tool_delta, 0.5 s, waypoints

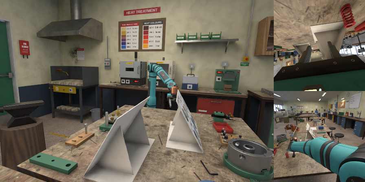R 317 329 1247, -9 57 -82, 99 1 -10, 55. Base. Camera 445, 0 17 99, 100 -2 0

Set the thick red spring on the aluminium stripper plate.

R527605506486500491500 B500500500
